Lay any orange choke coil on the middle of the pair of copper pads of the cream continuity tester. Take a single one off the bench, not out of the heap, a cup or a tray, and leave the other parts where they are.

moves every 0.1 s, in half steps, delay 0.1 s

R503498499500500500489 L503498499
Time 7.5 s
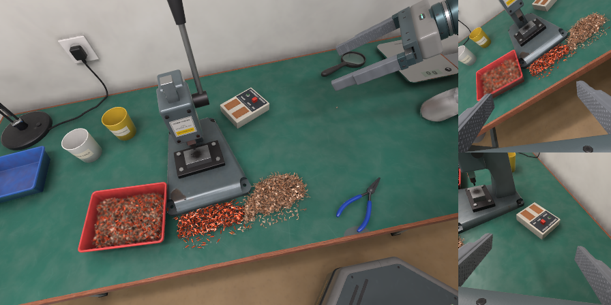C556 R554593367424561522531505595128e681585372 L471589235487565575594531490128e502586114

R493502491501496498500
R479508477501492496486
R459516461502486494500
R441522446504480491488
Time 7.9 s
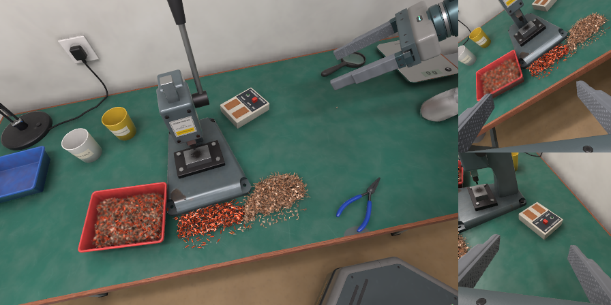C556 R552594365424562520529504596106e679586372 L471589235487565575595531490128e502586114

R426530430504476489500
R416534417505470487489
R408538410506468485500
R405540407506466483489
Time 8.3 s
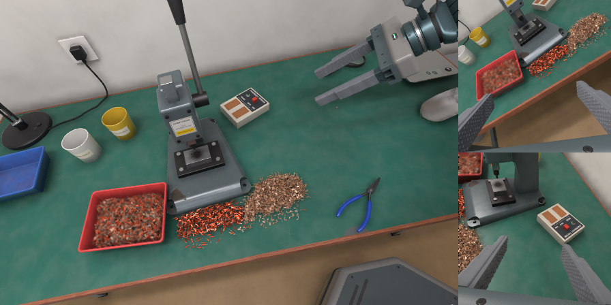C556 R541599355426566512516501599083e663594373 L471589235487565575595531490128e502586114

R403540406506466483500
R403540406506466483488
R405540407506464485500
R405540407504464484489
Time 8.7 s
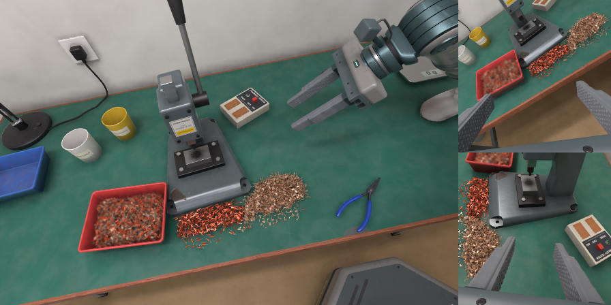C556 R525605340431573501498497600060e640600371 L471589235487565575595531490128e502586114

R405540407504466484500
R405540407506466485489
R407540407506466485500
R407538407506466485488
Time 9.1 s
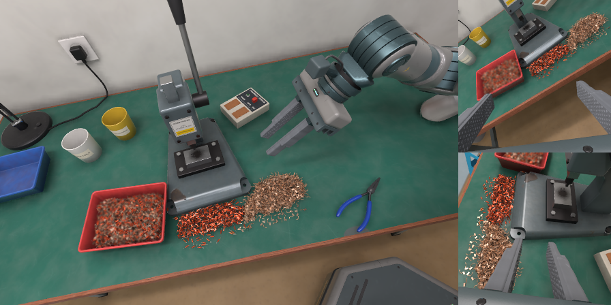C556 R509612326439579490478495598038e619602366 L471589235487565575595531490128e502586113

R408538408506466485500
R408538408506466485489
R408540410506466485500
R407538412506466485496
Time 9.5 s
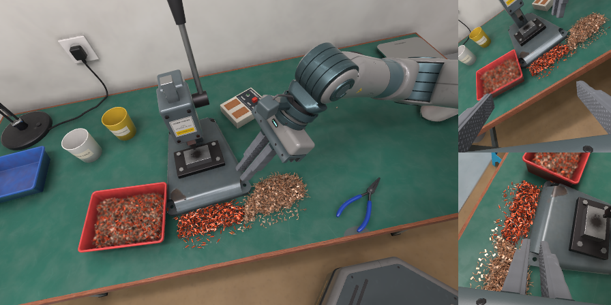C556 R494619311449584482460495592015e599600358 L471589235487565575595531490128e502586113

R408540410506466485500
R407538412506466485500
R413536414506468485500
R420532423505470487500
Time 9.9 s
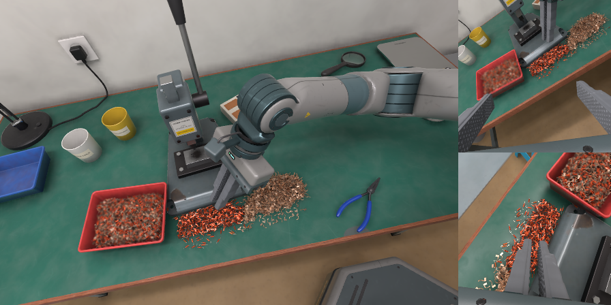C556 R479626297461589476443497582011e581596347 L471589235487565575595531490128e502586113

R435528435504474489500
R449522449503480493500
R466514466502486494500
R482506480
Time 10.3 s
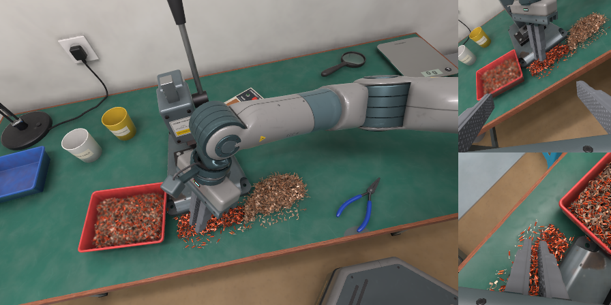C556 R468630287471592473432500573011e567590335 L471589235487565575595531490128e502586114

hold
hold
hold
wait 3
R504496501
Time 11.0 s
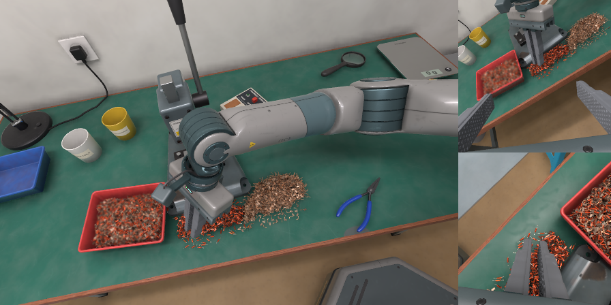C556 R467631285472592473430500572011e563589331 L471589235487565575595531490128e502586114

hold
R504496501
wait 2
R493500491
R482506480
R468516467
R462524460501502503500
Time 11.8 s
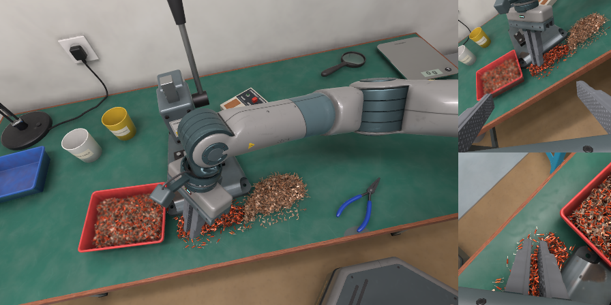C556 R465631284472592473430500572011e563588330 L471589235487565575595531490128e502586114

R465536463
R471544470e480516450
R484546481
R491542490
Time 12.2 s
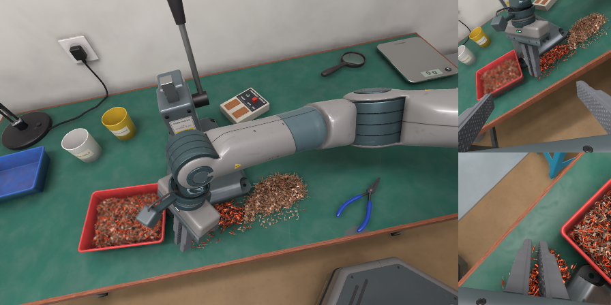C556 R459636279471592473431500572011e559589323 L471589235487565575595531490128e502586114

R500530496
R501520498
hold
hold
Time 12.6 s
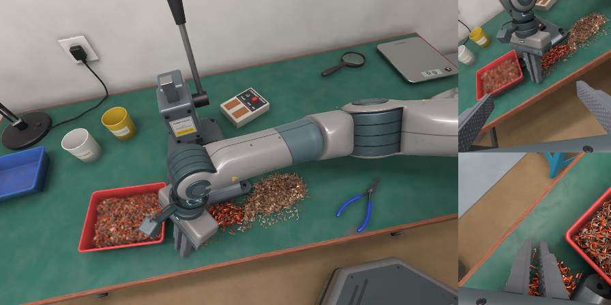C556 R458642277471592473431499572011e559592320 L471589235487565575595531490128e502586114

hold
R504498501500500500497
hold
hold
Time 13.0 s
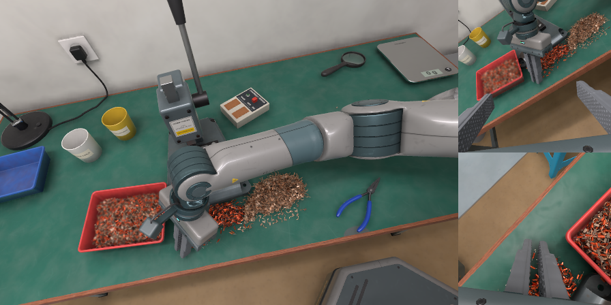C556 R458643277471592473431499572009e559592320 L471589235487565575595531490128e502586114

R502498501500500500497
hold
hold
hold
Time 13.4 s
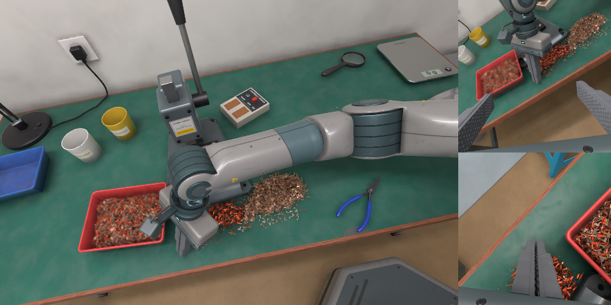C556 R458643277471592473431499572002e559592320 L471589235487565575595531490128e502586114

hold
R504488500500500500509
R504476501
R509460504500502500500
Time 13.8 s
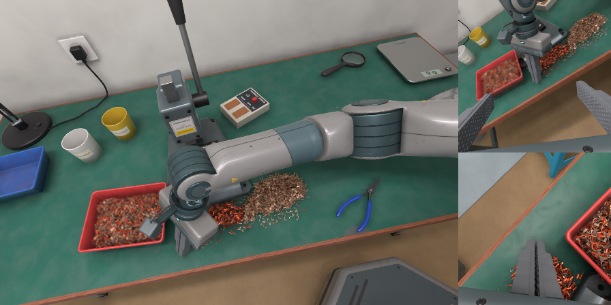C556 R458643277471592473431500572002e558592320 L471589235487565575595531490128e502586114

R514446509500506500500
R528440521500516500509
R542442535500528500500
R557450553500538500500
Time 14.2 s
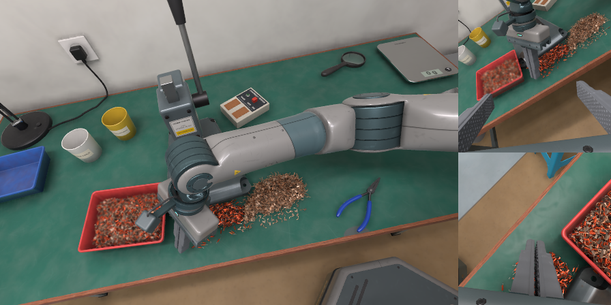C556 R460636278470592474433499575003e559590323 L471589235487565575595531490128e502586114

R567456568498546499500
R573464579498550499500e556524566
R572470587498552499500
R570476592500552500500
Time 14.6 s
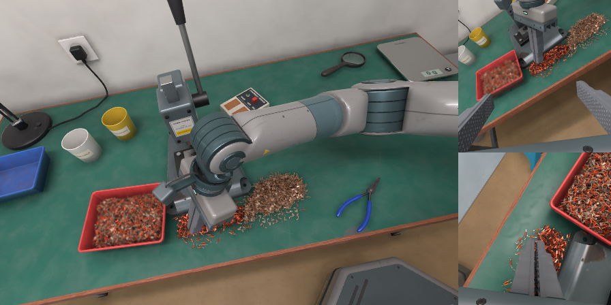C556 R469629288465592482452499588003e567592334 L471589235487565575595531490128e502586114

R566480597500552500500
R560484602500552500500
R557486605500552500500
R551488609501552498500
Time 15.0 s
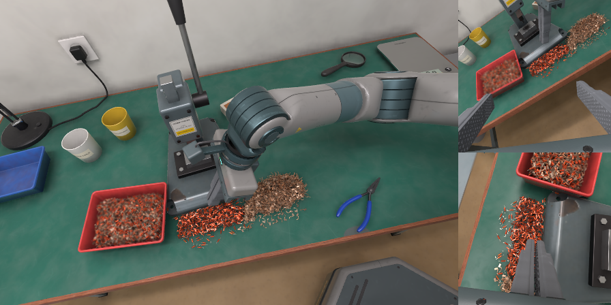C556 R479625303461592492479500598003e576595344 L471589235487565575595531490128e502586114

R549490610501554498500e544506536
R543492612500554500500e542506531
R540494615500554500500e539506527
R536494616500552500500
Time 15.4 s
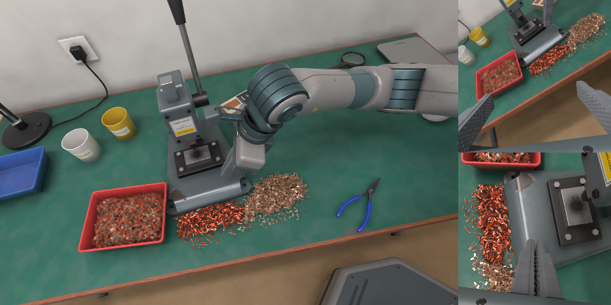C556 R486624320461592503508500600003e584596350 L471589235487565575595531490128e502586113

R532496619500552500500e532484535
R529498617500552500500e530472539
R523498620500552500500e525470535
R522498619500552500500
